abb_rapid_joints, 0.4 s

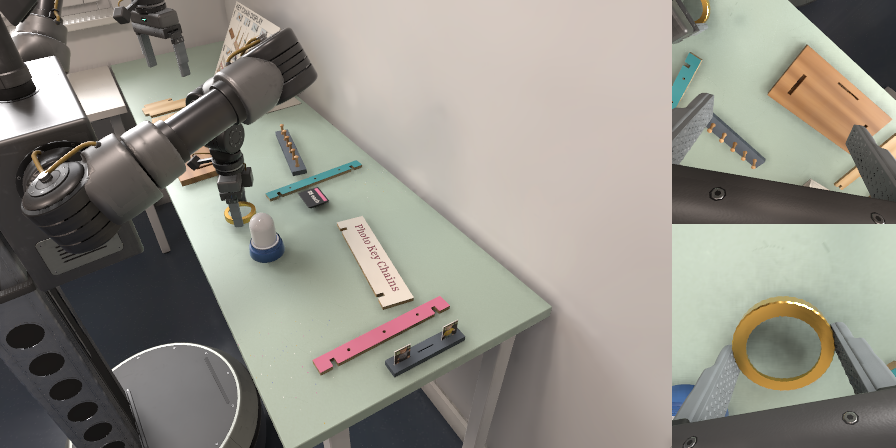R joints 106 -4 -113 118 -62 3 -120, 369 -5 30, 0 1 -100, 49 87 1, 75. L joints 149 33 -102 130 -72 51 -148, 340 200 335, 0 0 -100, -36 93 1, 110. Torso joints 626. Camera 116 -918 710, 38 68 -63, 84 -53 -6
T_ROB_R: MoveAbsJ [106.0,-4.0,-112.6,118.3,-61.6,3.0,-120.5], vmax, fine, tool0;
T_ROB_R: g_MoveTo 74.6;
T_ROB_L: MoveAbsJ [149.1,32.9,-101.9,130.4,-72.0,51.0,-148.2], vmax, fine, tool0;
T_ROB_L: g_MoveTo 110.0;
Set_torso [626.1];

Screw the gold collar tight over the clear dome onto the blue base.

T_ROB_R: MoveAbsJ [116.9,3.7,-107.2,125.2,-61.8,13.5,-131.1], vmax, fine, tool0;
T_ROB_R: g_MoveTo 66.7;
T_ROB_L: MoveAbsJ [149.2,32.7,-101.9,130.2,-72.0,51.1,-148.3], vmax, fine, tool0;
Set_torso [625.2];
